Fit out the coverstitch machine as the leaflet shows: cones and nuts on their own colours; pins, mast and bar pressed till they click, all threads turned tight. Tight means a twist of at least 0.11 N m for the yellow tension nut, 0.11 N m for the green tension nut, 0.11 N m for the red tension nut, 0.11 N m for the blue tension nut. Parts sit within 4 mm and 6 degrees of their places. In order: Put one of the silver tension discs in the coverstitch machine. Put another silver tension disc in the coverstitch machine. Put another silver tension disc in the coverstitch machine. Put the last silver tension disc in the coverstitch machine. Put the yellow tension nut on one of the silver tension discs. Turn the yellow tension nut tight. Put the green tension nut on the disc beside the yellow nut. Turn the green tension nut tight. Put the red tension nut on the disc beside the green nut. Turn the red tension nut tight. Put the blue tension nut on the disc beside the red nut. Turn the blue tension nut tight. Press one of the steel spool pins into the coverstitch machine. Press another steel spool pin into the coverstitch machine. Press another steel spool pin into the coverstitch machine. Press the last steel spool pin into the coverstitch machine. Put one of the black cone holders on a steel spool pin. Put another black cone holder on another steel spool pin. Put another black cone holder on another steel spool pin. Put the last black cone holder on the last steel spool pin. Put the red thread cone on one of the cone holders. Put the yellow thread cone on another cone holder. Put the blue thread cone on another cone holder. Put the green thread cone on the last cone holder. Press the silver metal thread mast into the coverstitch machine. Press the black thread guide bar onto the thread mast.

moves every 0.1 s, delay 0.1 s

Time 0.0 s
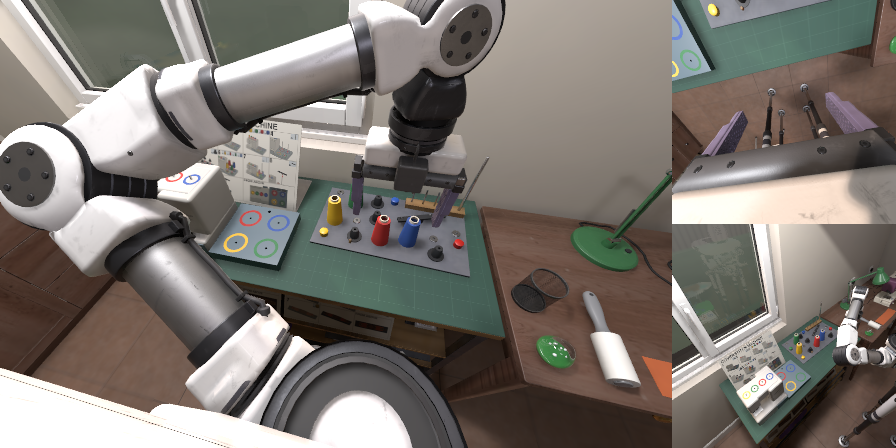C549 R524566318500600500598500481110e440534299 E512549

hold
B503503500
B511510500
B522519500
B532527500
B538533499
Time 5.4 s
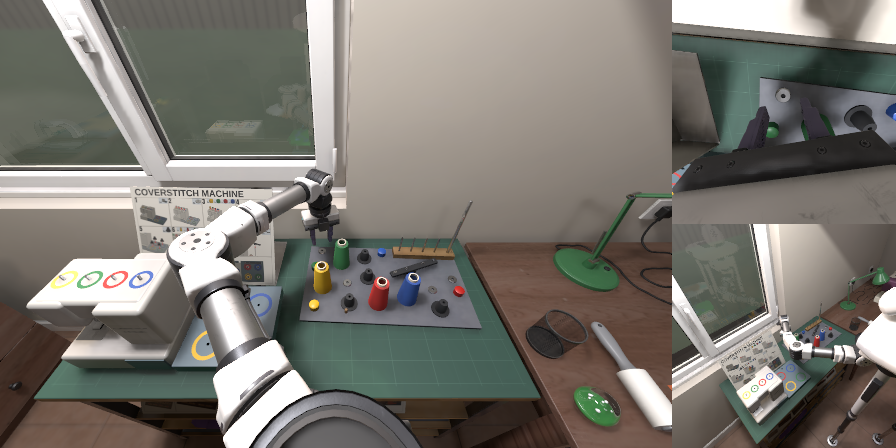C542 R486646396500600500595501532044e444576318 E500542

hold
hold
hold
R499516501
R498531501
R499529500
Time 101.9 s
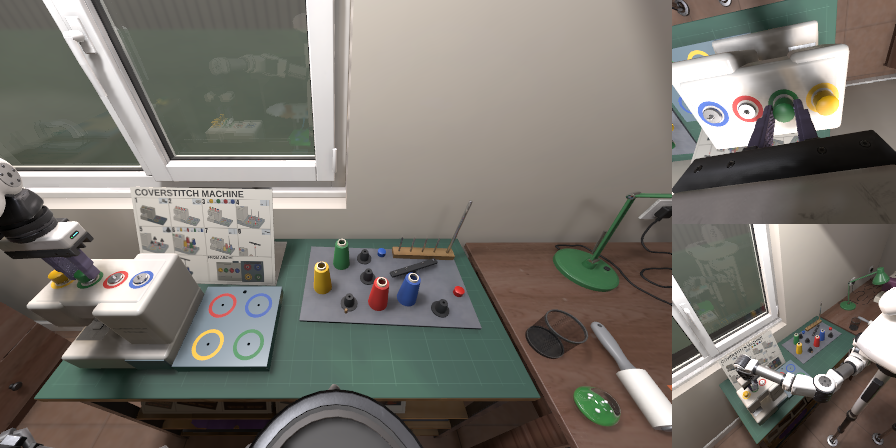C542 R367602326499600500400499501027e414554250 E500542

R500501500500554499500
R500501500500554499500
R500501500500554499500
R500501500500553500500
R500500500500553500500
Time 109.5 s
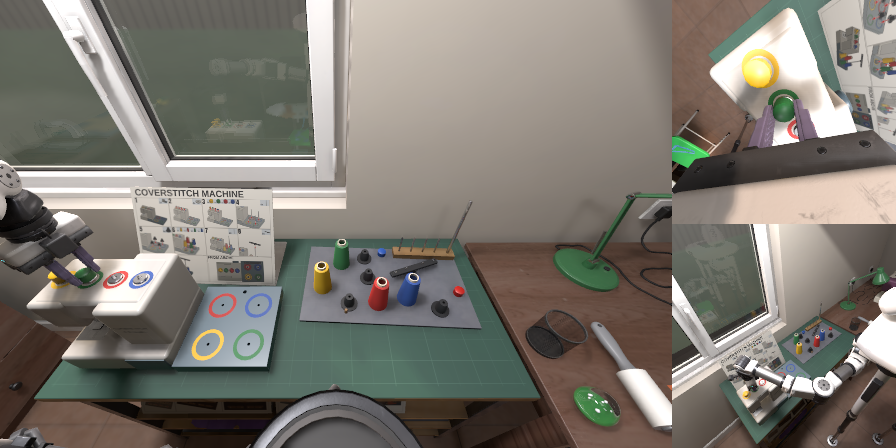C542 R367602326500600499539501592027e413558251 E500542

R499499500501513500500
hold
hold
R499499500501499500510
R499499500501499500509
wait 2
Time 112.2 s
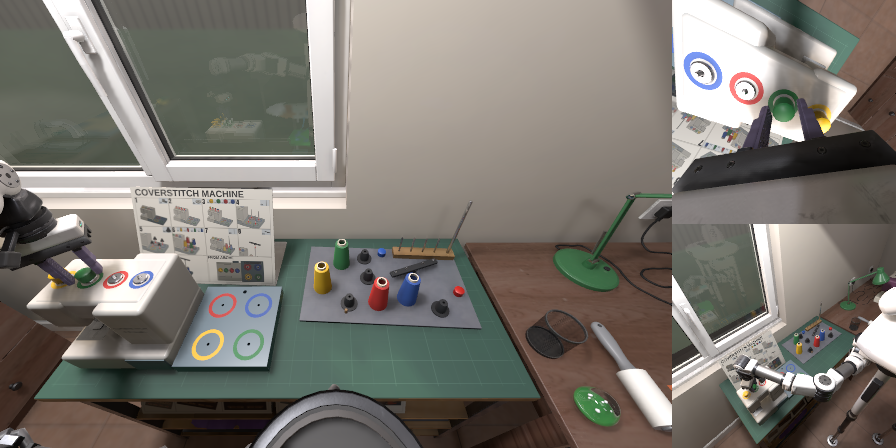C542 R367602326500600500428500430036e414552250 E500542

R500500500500443500500
R500500499499443500500
R500500500499443499500
R500500501500443500500e501497501
R500499500500446500500
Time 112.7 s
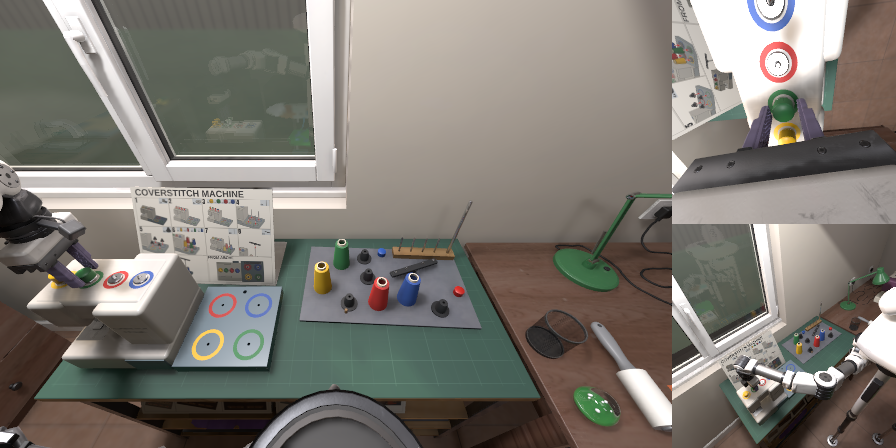C542 R367602326500600500525500403036e415549251 E500542

R500500499500466500500
R500500500500487500500
hold
R500500500500500500493
hold
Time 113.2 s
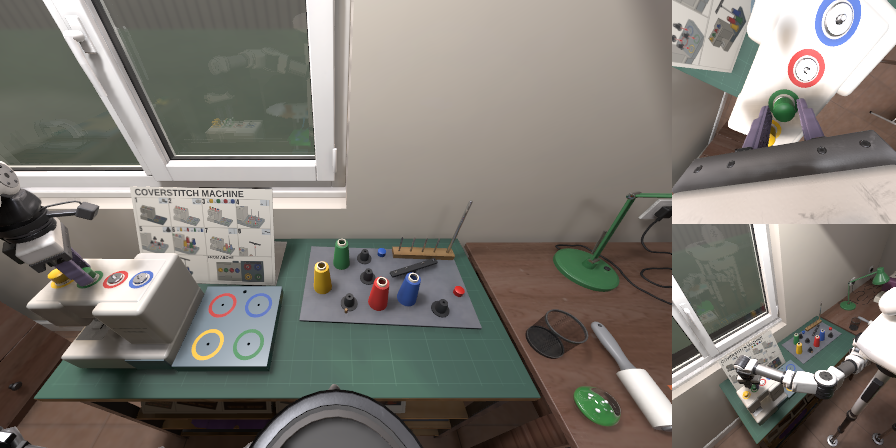C542 R367602326500600500569500428036e416547251 E500542

hold
hold
R500500500500501500493
hold
R500500500500504500500
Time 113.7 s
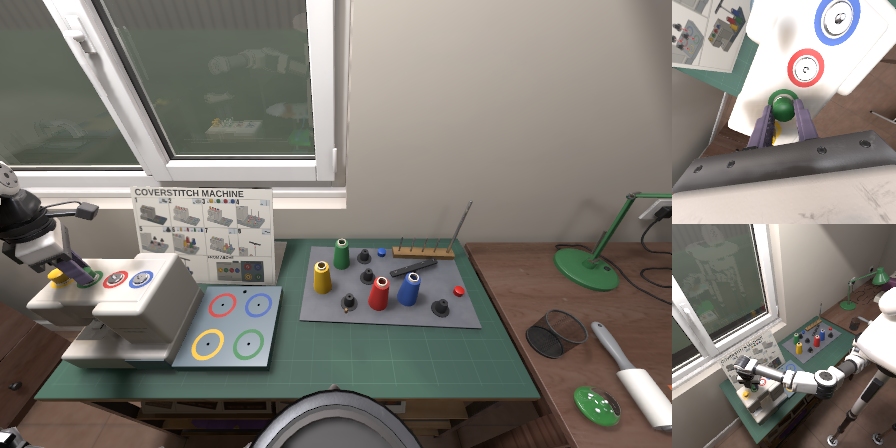C542 R367602326500600500569500427028e416547250 E500542

R500500500500523500500
R500500500500544500493
R500500500500555500500
R500500500501557500500
R500500500501557500500
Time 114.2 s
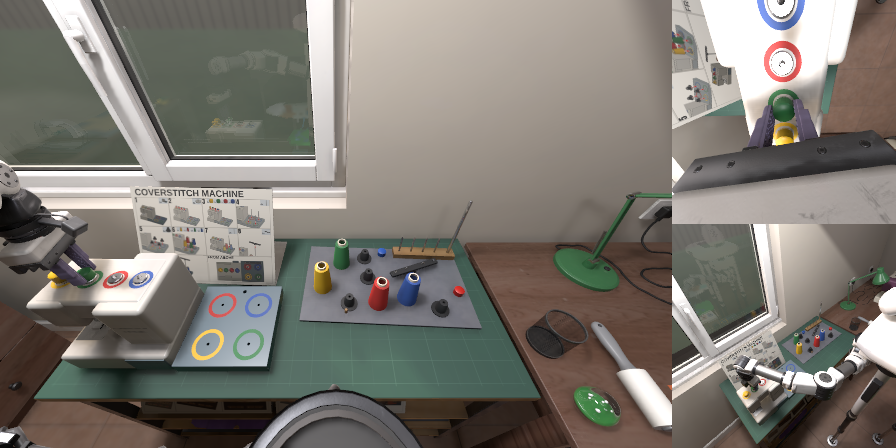C542 R367602326500600500512500401028e415549251 E500542

R500500500501557500500
R500500500501557500500
R500500500501557500500
R500500500501557500500
R500500499501557499500
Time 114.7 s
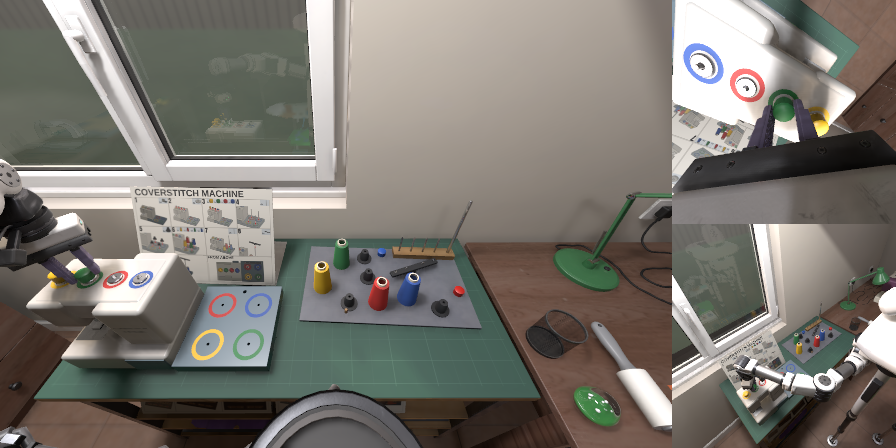C542 R367602326500600499420499440028e414552251 E500542

R500500499501557499500
R500499499501557499500
R500499499501557499500
R500499499500557499500
R500499499500557500500
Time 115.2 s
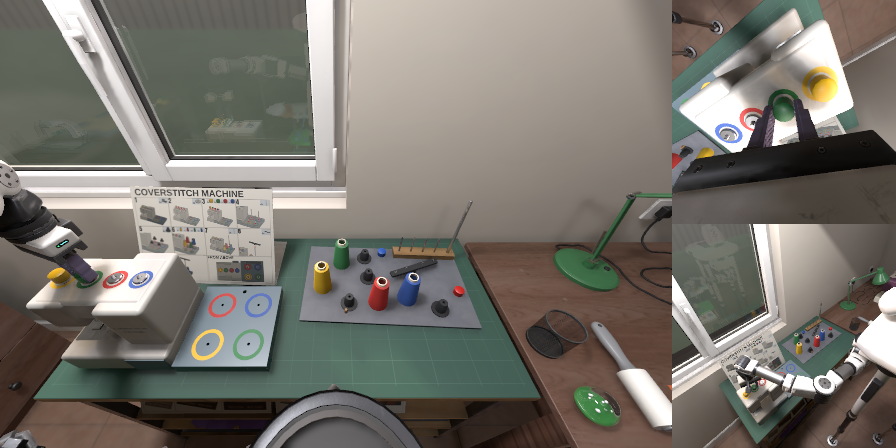C542 R367602326500600500408500539028e414555250 E500542

R499499499500557500500
R499499499500557500500
R499499499500557500500
R499499499501557500500
R499499500501557500500
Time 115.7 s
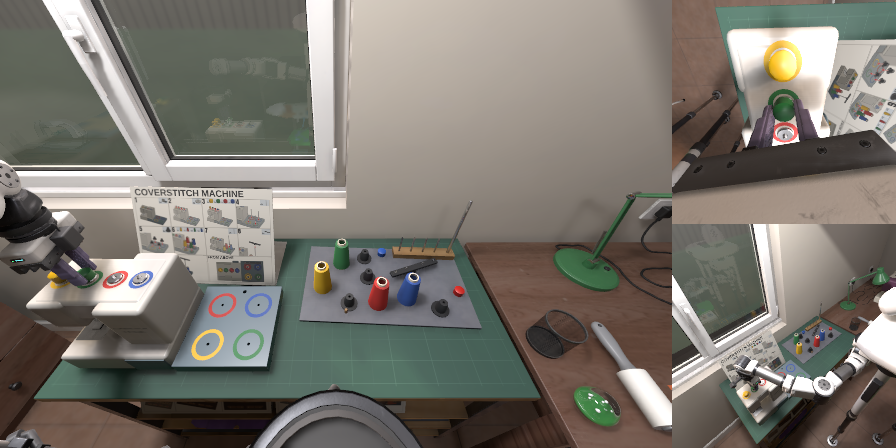C542 R367602326500600500488500599028e413557250 E500542

R499499500501557500500
R499499500501553500500
R499499500501534500500
hold
R499499500501502500500
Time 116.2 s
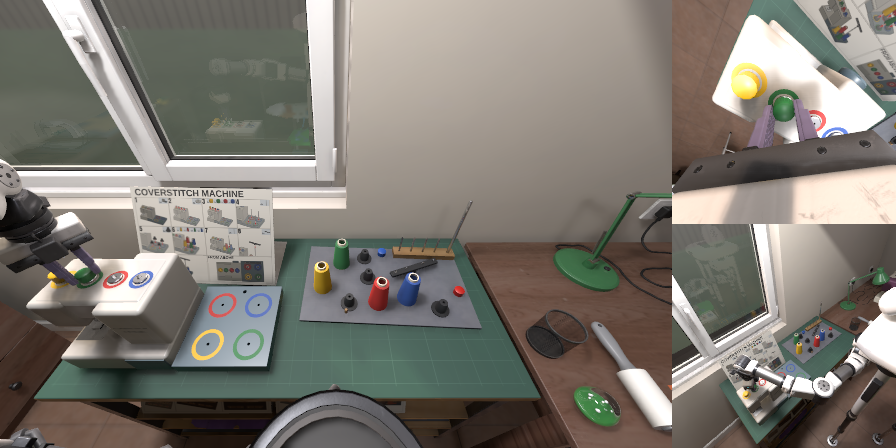C542 R367602326500600499564501576028e413559251 E500542

hold
R499499500501499500510
R499499500501499500508
hold
hold
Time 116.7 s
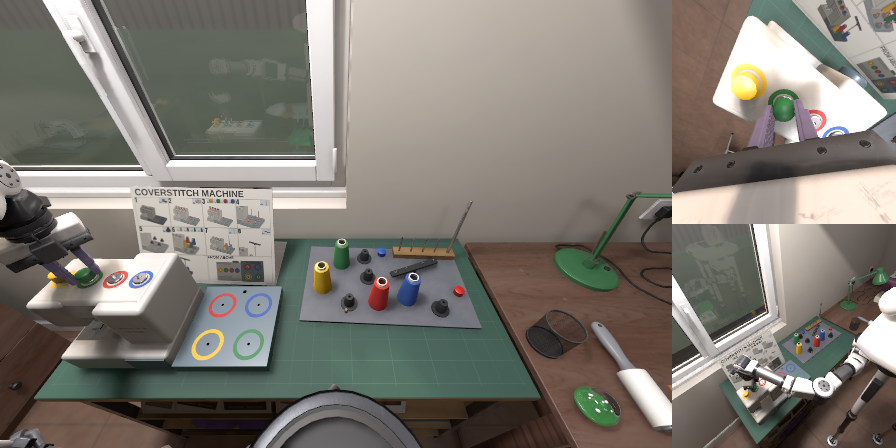C542 R367602326500600500565500576035e413559251 E500542

R500500500500496500500
R500500501500477500500
R500500501500456500500
R500500500500445500500
R500500500500443500500
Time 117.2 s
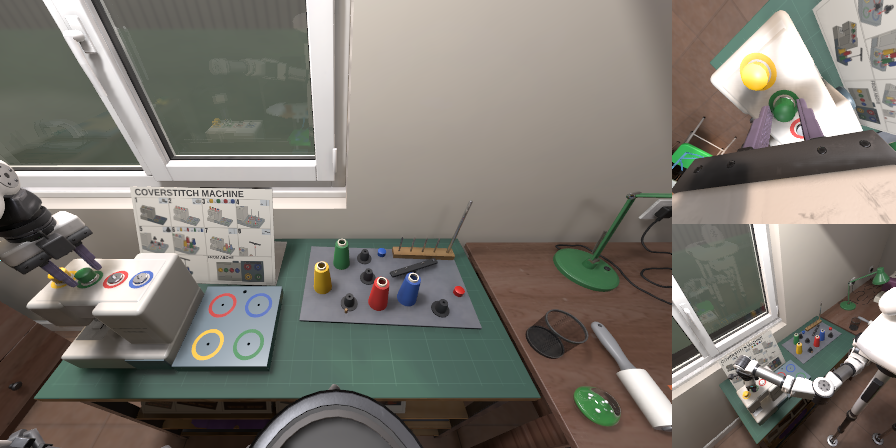C542 R367602326500600500527500596036e413558251 E500542

R501500500500443499500
R501500500500443499500
R500500500499442500500
R500500500499443500500
R500500500500443500500
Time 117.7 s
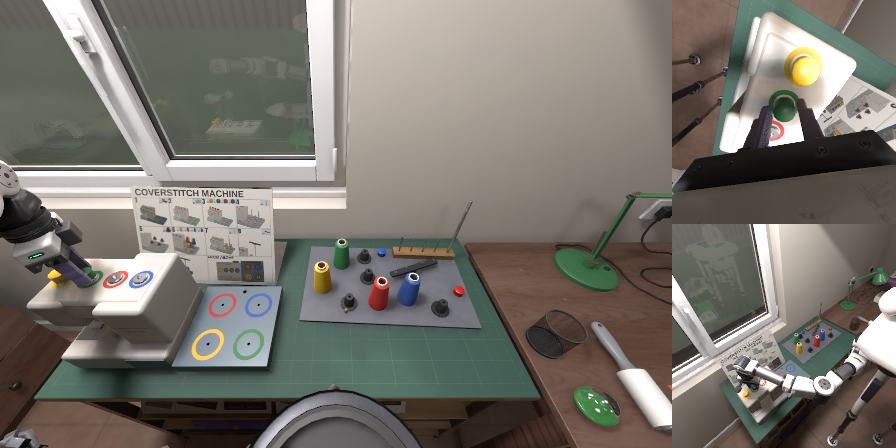C542 R367602326500600500430500571036e413556250 E500542

R500500500500443500500
R500500500499443500500
R500500500499443500500
R500500500500443500500
R500500500500443500500
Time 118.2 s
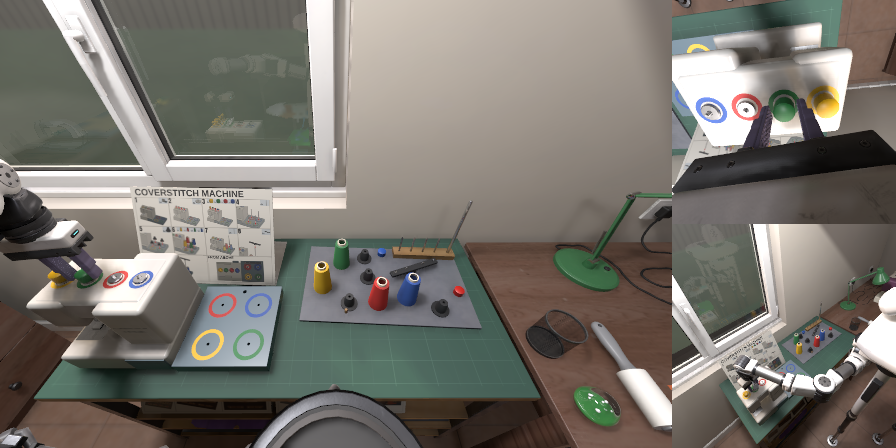C542 R367602326500600500403500475036e414554250 E500542

R500499500500443500500
R500500500500443500500
R500500500499443500500
R500500500499443500500
R500500500500443500500
